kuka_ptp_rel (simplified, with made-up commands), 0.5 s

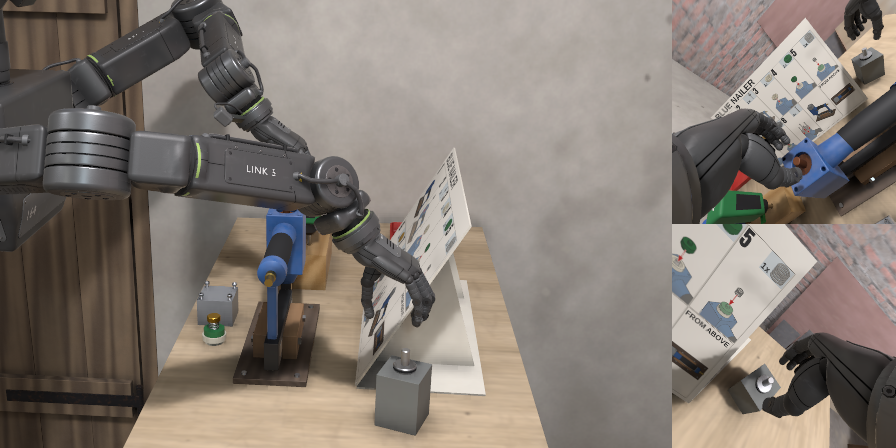R joints 109 34 -122 76 83 -46 49, 675 -204 961, -1 1 -100, 100 1 -1, 49, tips 13 8 105, 18 69 105, 4 70 105, -10 70 102, -23 72 92. L joints 124 35 -113 119 75 -70 88, 496 80 1039, 0 0 -100, -100 0 0, 34, tips 13 -16 104, 18 -62 105, 3 -63 105, -10 -63 102, -23 -65 92. Torso joints 677. Base. Camera 661 -1251 1463, -6 94 -34, 100 7 2

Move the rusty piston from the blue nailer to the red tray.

R: PTP_REL {A1 -1.37, A2 -0.85, A3 -0.92, A4 -1.86, A5 0.44, A6 1.78, A7 -0.52}
R: GRIP(49.1)
L: PTP_REL {A1 -0.02, A2 -0.01, A3 -0.03, A4 0.05, A5 -0.07, A6 0.01, A7 0.08}
L: GRIP(33.9)
